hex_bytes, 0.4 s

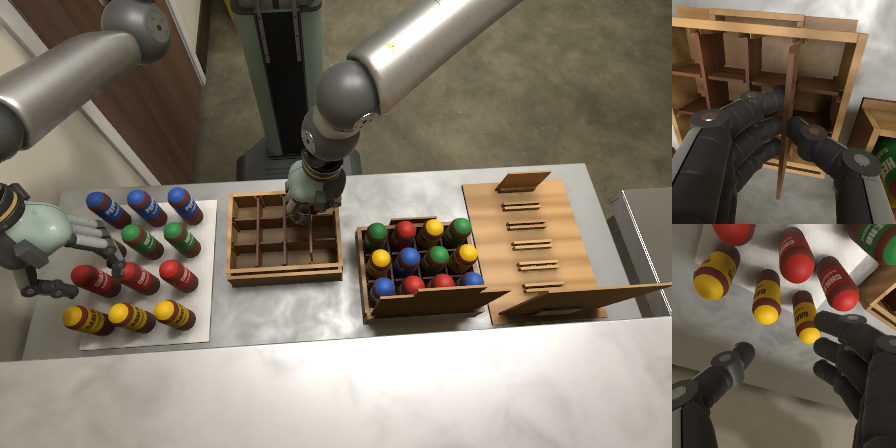R -356 556 154, 19 96 -21, 75 -1 66, 48, tips 0 -33 145, 23 32 146, 0 32 146, -23 32 146. L -41 650 308, -17 99 -1, 98 17 6, 0, tips 0 9 144, 23 -6 146, 0 -6 146, -23 -6 146. Base. Camera 769, 1 92 39, 100 -1 0

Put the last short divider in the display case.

8008008008008008009F28008008008008008008008008008008008008128148A27EC7EC803FFF800800800800800800800800800800800800800800800
